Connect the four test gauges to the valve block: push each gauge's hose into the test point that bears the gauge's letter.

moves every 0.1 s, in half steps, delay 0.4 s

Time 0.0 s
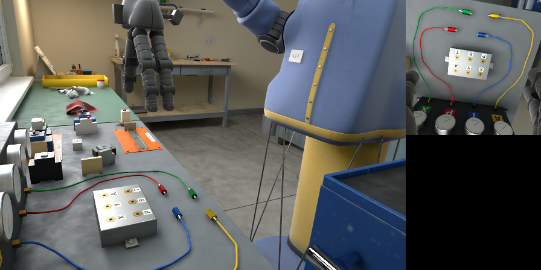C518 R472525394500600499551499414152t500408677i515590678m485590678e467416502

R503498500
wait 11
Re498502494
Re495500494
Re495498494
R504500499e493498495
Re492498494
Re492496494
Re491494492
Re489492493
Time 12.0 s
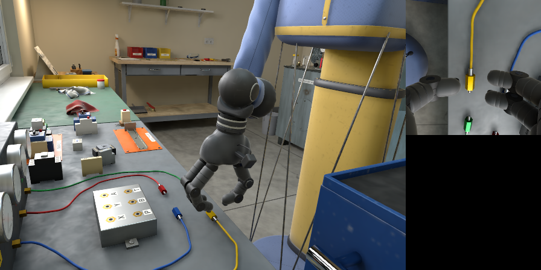C518 R511588393489599500411490456033t500472658i515527660m485527660e539546516

R501510502t500499501i500502501m500502501
Re496498498
hold
R502498499
hold
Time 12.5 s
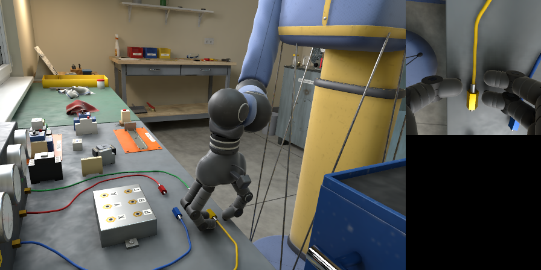C518 R512598392498600505410501456025t500475657i515522659m485522659e547546510

Rt500505500i500497500m500496500
Rt500506500i500496500m500495500
hold
Rt500503500i500496500m500495500
Rt500502500i500496500m500495500
Rt500502500i500496500m500495500
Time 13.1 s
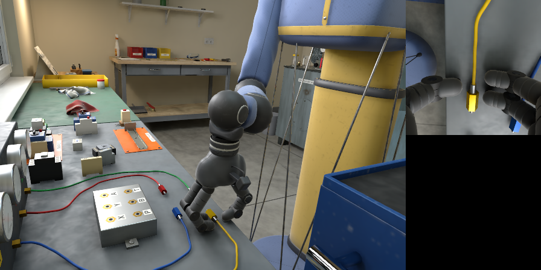C518 R512598392498600505410500456026t500475658i515523659m485524660e547546510

Rt500503500i500496500m500495500
Rt500504500i500496501m500495500
Rt500504500i500496501m500495500
Rt500499500i500496500m500500501
Ri500495500m500501500
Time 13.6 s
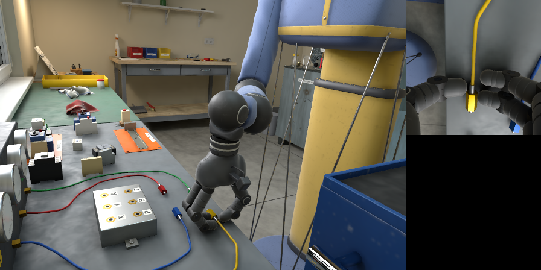C518 R512598392498600505410500456014t500480658i515518659m485517660e547546510

Ri500495500
Ri500495500
Ri500495500
Ri500495500
Ri500495500
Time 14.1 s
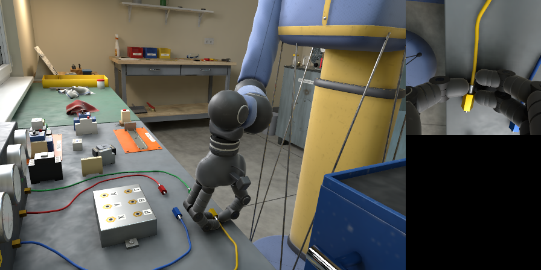C518 R512598392498600505410500456007t500482659i515511660m485513661e546546510

Rt500508497i500497498m500495498
Rt500514493i500493494m500489494
Rt500517491i500490493m500487493
Rt500512494i500491495m500489495
Rt500509496i500493496m500491496
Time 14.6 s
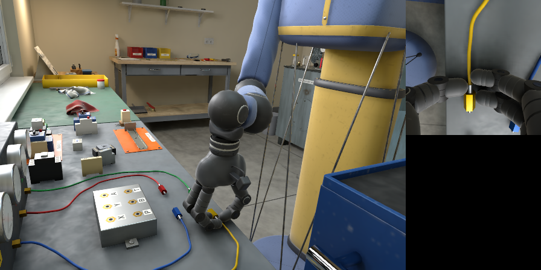C518 R512598392498600505410500456006t500481659i515505660m485514660e546546510

Rt500506497i500495497m500493497
Rt500504499i500496498m500495498
Rt500502500i500498499m500497499
hold
hold
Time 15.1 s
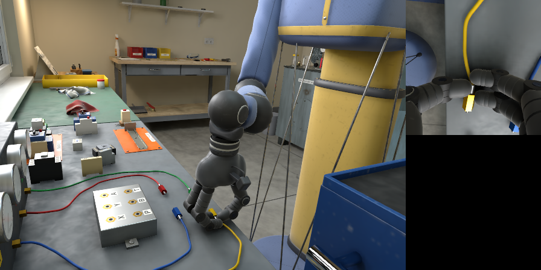C518 R512598392498600505410500456000t500486657i515505660m485511660e546546510

hold
R503492500496502501500
R501484502493506504500
R498478504489512512500
R499476506485516520500m500496499
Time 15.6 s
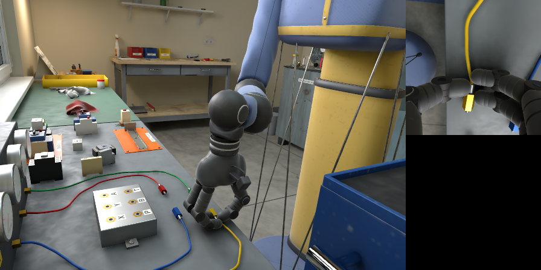C518 R512598392498600505410500456001t500485658i515506660m485512660e546546510

R496478508481518524500t500504498i500496498
R495478509478518523500m500496498
R490478510477516522500t500505497i500495497m500495497
R490480510474516522500t500506497
R486480511471516521500i500494497m500494497
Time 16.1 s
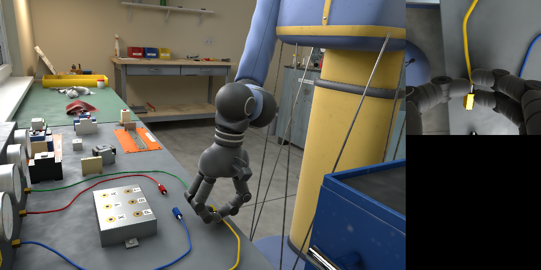C518 R511594392489599497407489464001t500485659i515506661m485511660e542547516

R485480513470514520500t500507497
R480480514470512517500
R477480513469510516500t500508496i500494496m500493496
R474480516465510514500
R473480517463508512500
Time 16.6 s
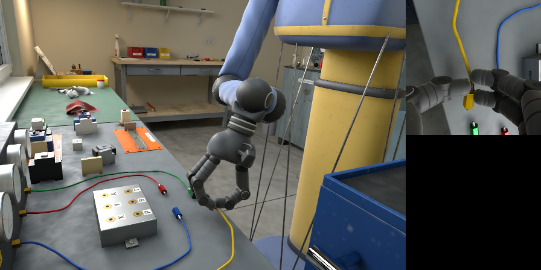C518 R508589394468593481408465482000t500485659i515505661m485511660e526545531

R467480520464508509500t500509495i500493496m500491496
R461480519462506508500
R454482520461504503500t500510494i500492495m500490495
R451482520460502499500e523500597
R444482523459500498500t500511493i500491494e501490595
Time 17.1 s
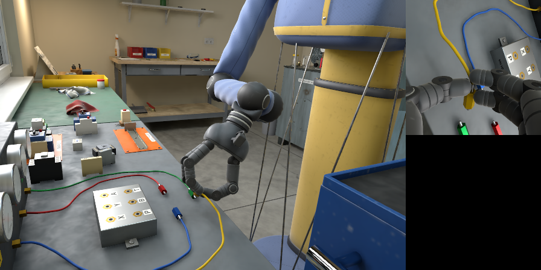C518 R500583398451576457414449508000t500486659i515504660m485511661e525546548

R438482525459498498500e487482591
R432482525459494495500t500512493i500491494m500489494e474474584
R422482525461492493500e462470576
R408484524462492492500t500513492i500490493m500488493e453466562
R403488521464492488500e449468545
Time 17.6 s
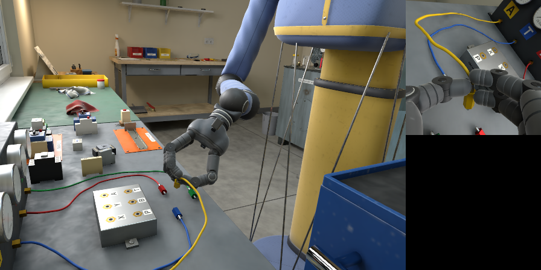C518 R487577403448556436416454528000t500486659i515504660m485511661e534548572

R405492511466490484500e450472528
R415498498468490483500t500514491i500489493m500487493e458480506
R435504481469490484500e471492480
R456506466471490487500t500515490m500486492e482502463
R474506459479494494500e493510454
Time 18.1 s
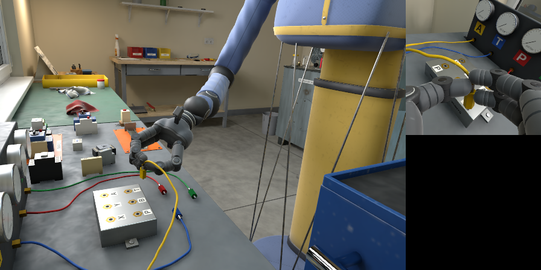C518 R464572409455533417412472537000t500486659i515503660m485511661e524541589

R482502460487500500500t500516490i500488492m500485492e499510454
R492500468494502502500
R496500483t500517489m500484491
R501498492
R500498497500500500500
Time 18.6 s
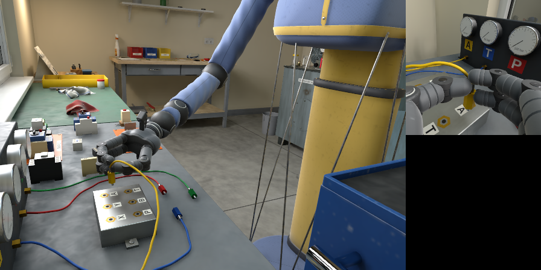C518 R449573405465516408406492534000t500486659i515503660m485511661e518539583

hold
hold
R503498500t500518488i500486490m500483490
R501502502498500501500t500519487m500482490
R500506503497500503500i500485490
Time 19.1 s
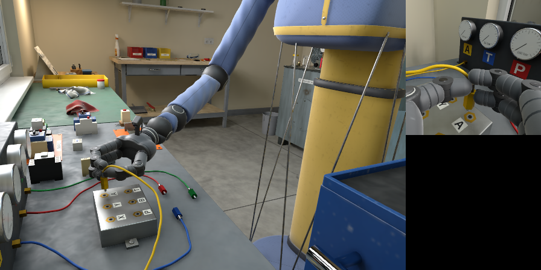C518 R447573399464511407407493535000t500487659i515503660m485511661e518540578

R498508504495500504500m500482489
R499508506495500504500
R500506503
R503504500
R504504499
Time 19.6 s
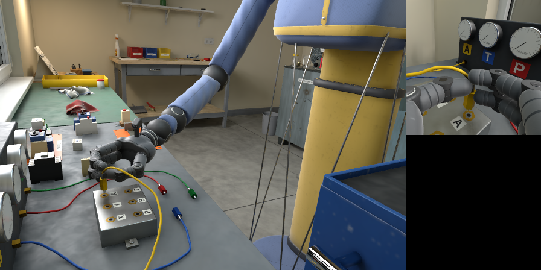C518 R446574399464510407407493535000t500487659i515503660m485511661e518541578

R503506500
R503508500
R503512500
R504514502
R504518502
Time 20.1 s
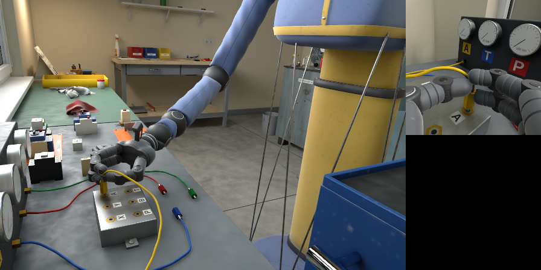C518 R446577400464508407407492535000t500487659i515502660m485511661e519541577

R504520502
R504522502
R505526503
R507530505
R505528503
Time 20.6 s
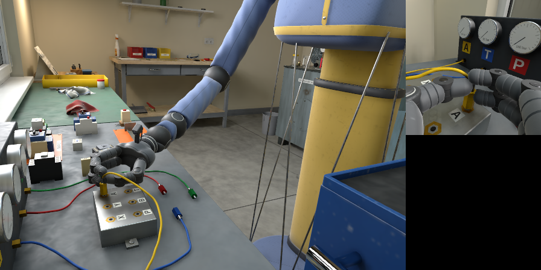C518 R446578400464507407407492535000t500487659i515503660m485511661e519541576

R504532505
R505536506
R502498499500500500500
R500498500503500500500
hold
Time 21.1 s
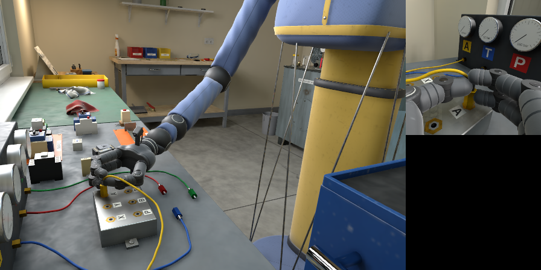C518 R446579400464506407407492535000t500487659i515502660m485511661e520542575

R501500502500500500500
hold
R503500500
R504500502
R503498503503500500500
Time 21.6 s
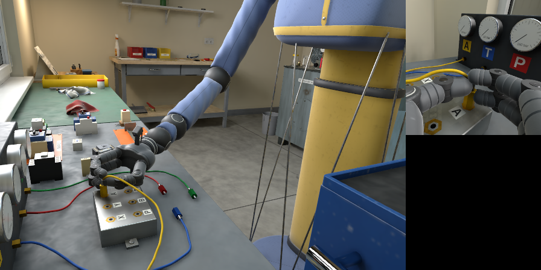C518 R446579400464507407407492535000t500487659i515502660m485511661e520542576

R504496502
hold
R503494500
hold
hold
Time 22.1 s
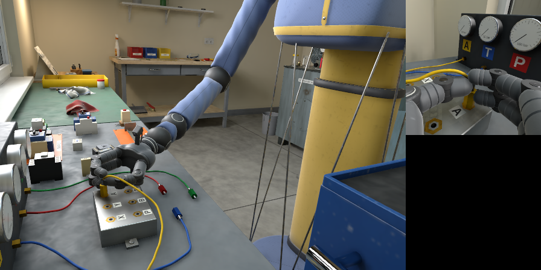C518 R446579400464508407407492535000t500487659i515502660m485511661e520542576

R503496500t500517488i500488491m500484490
Rt500507494i500500495m500494494
Rt500495498i500514499m500506498
R503498500t500491500i500518500m500510499
Rt500489501i500518501m500510500
Rt500493501i500510501
Rt500498500i500503500m500502500
hold
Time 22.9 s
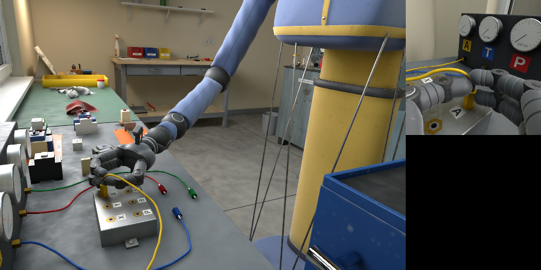C518 R446579400464508407407492535000t500486658i515506659m485512660e520542576

R503498500i500499500
hold
hold
R510496518502500499500
R515494537503502497500
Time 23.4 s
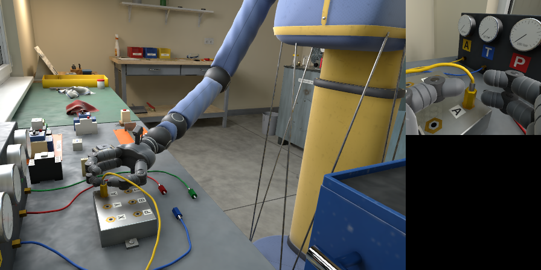C518 R446579400464508407407492535022t500477658i515522660m485521660e520542576

R520492549511508494500
R520490549517516489500e524498548
R518488534518522485500e530504530
R515490521519526482500e535510508
R514492514519526482500
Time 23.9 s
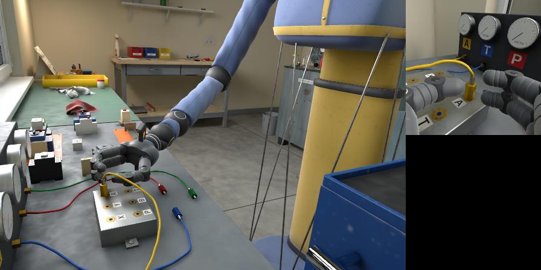C518 R448579405463511408407493536021t500478658i515521660m485521660e522542581

R516492513517526480500
R519490513516526479500
R520492512513526479500
R526494510512526477500
R526492510511528475500e541520461
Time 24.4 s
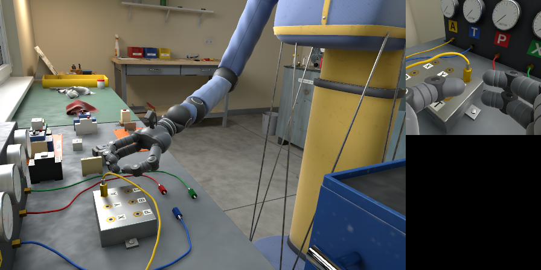C518 R452578414448533421416499554021t500478658i515521660m485521660e530543587

R528492508505528475500e539518460
R529494507502526475500
R531494506501526473500
R531494506500526472500
R532496504500524472500
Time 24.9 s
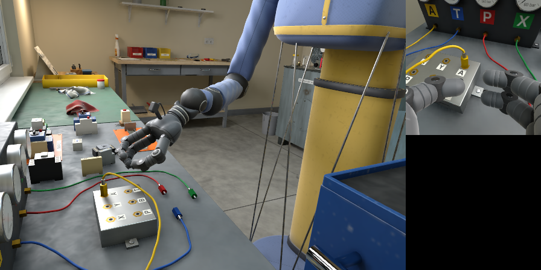C518 R457577418441552439433510573021t500478658i515521660m485521660e541548580

R532496504500524472500
R534496506500522472500e531510459
R537496503499520470500e529508460
R539496504500520469500e535508458
R541498505499520470500e538506458
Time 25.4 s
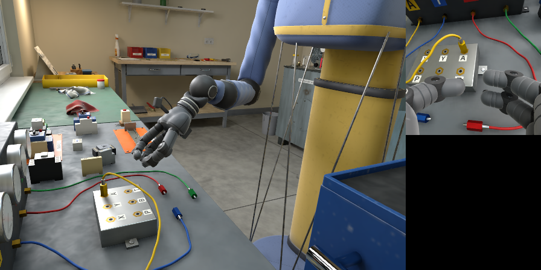C518 R465576420444566450453524585021t500478658i515521660m485521660e553553569

R542500504495522473500e536504468
R542502504492526475500
R541502502492528478500
R541504502492530478500
R538506502495530478500
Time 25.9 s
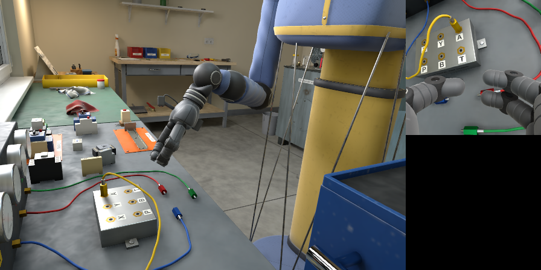C518 R475577422456579458479536591021t500478658i515521660m485521660e564555558

R537506501498528478500
R532506497501528479500
R529508497502530477500
R523506496505530478500
R522506495505528478500
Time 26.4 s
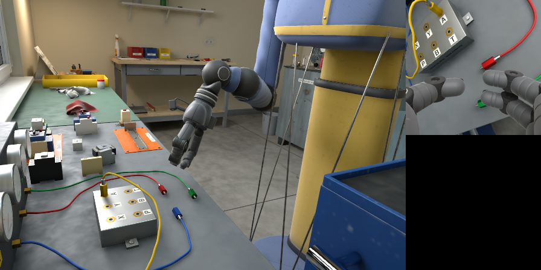C518 R487578423464586463515544588021t500478658i515521660m485521660e568555554

R516508497505528478500
R516506497505530478500
R512504495505530481500
R511506494505530481500e458486475
R509506495505532481500e470488473
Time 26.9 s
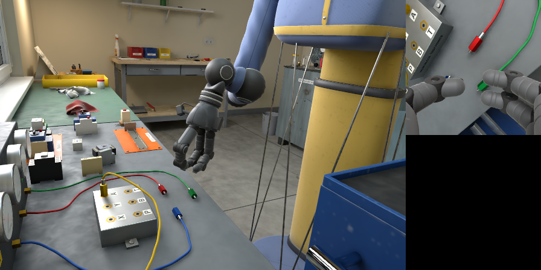C518 R494581423473592473547538580021t500478658i515521660m485521660e542551552

R506506495506532482500e476490474
R505508496506528485500e484492474
R503508497506524485500e488494476
R503506497504516489500
R502504496502510493500
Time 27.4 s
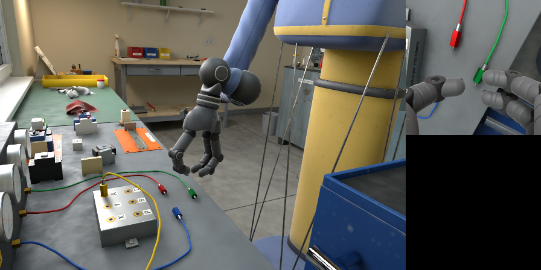C518 R497584422483597482574524562021t500478658i515521660m485521660e527547546

hold
R503498500502502499500
hold
hold
R498506504502500499500t500496500i500504500m500503500
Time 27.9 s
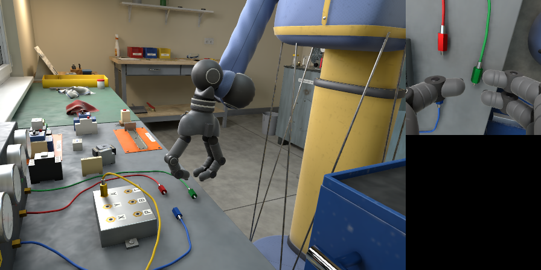C518 R497586421490599488585515550021t500478658i515521660m485521660e524545541

R496516511503504495500
R493528516505506491500t500497500m500503500
R491536520508506488500
R496538514508504488500e538512487
R499532506507502489500e552514481
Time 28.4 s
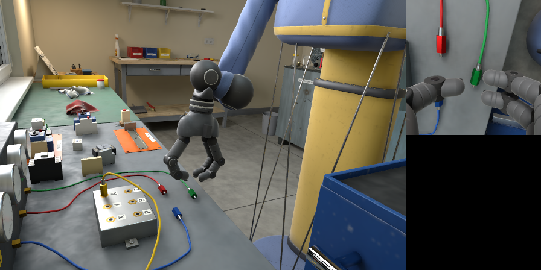C518 R497587422492599489586513549024t500476658i515522660m485522660e524545541

R503522500503500495500e540510485
R502514499e519506492
hold
hold
Ri500500501
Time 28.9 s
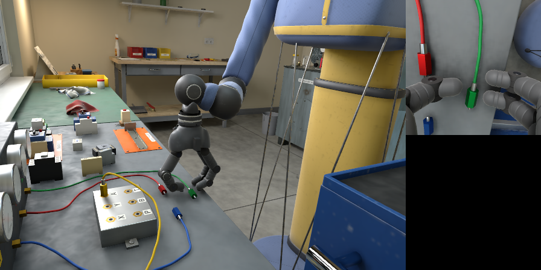C518 R495597426503600496589500546028t500474658i515525660m485524660e533548538

R503498500
Rt500506500i500497501m500496500
Rt500505500i500496500m500495500
Ri500495500m500495500
Rt500503500i500495500m500495500
Ri500496500m500495500
